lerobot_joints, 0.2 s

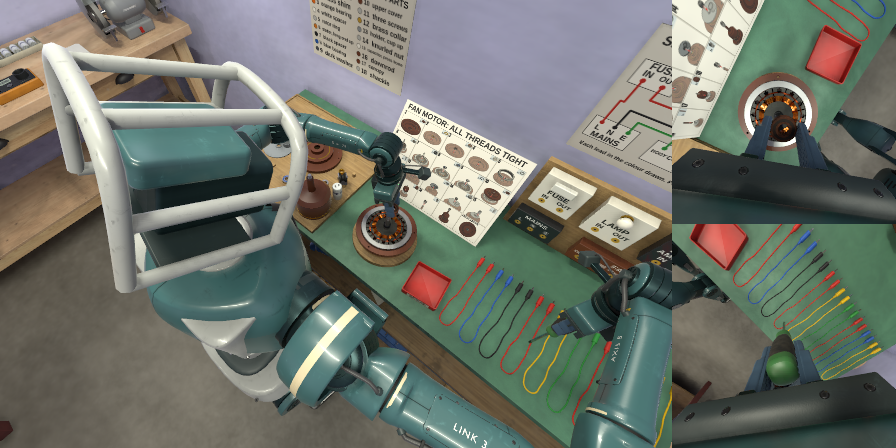R joints 118 83 -111 92 -86 97 -54, 401 -507 272, 0 0 -100, 89 -46 0, 29. L joints 78 12 -81 91 -102 85 4, 450 -52 191, 6 -20 -98, -95 -30 0, 34. Torso joints 449. Base. Camera -10 -288 928, 36 37 -85, 67 -74 -3
{"right_j1.pos": 117.6, "right_j2.pos": 82.8, "right_j3.pos": -110.7, "right_j4.pos": 92.0, "right_j5.pos": -86.3, "right_j6.pos": 96.7, "right_j7.pos": -54.0, "right_grip.pos": 26, "left_j1.pos": 78.3, "left_j2.pos": 12.3, "left_j3.pos": -80.9, "left_j4.pos": 90.9, "left_j5.pos": -102.1, "left_j6.pos": 84.5, "left_j7.pos": 4.5, "left_grip.pos": 31, "t1.pos": 448.5, "forward.pos": 0.0, "left.pos": 0.0, "turn_left.pos": 0.0}

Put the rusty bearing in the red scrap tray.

{"right_j1.pos": 117.7, "right_j2.pos": 82.8, "right_j3.pos": -110.7, "right_j4.pos": 92.0, "right_j5.pos": -86.3, "right_j6.pos": 96.8, "right_j7.pos": -54.0, "right_grip.pos": 0, "left_j1.pos": 80.1, "left_j2.pos": 6.8, "left_j3.pos": -80.5, "left_j4.pos": 88.1, "left_j5.pos": -101.2, "left_j6.pos": 85.9, "left_j7.pos": 6.0, "left_grip.pos": 24, "t1.pos": 448.6, "forward.pos": 0.0, "left.pos": 0.0, "turn_left.pos": 0.0}
